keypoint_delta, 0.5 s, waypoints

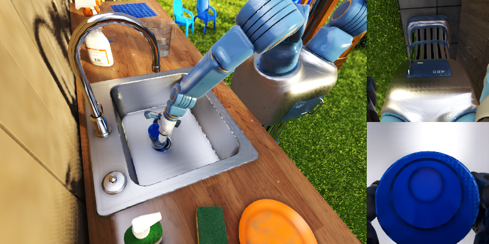R -47 606 446, -37 93 -2, -4 0 100, 66, tips 0 -46 116, 15 42 117, -15 43 117. L 653 249 392, 0 100 0, -92 0 -38, 115, tips 0 72 116, 15 -71 117, -15 -71 117. Camera 687, 6 76 64, 100 -8 0

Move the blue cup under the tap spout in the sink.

R501510503500501504498500495t500499500i500499500m500499500 L500500499
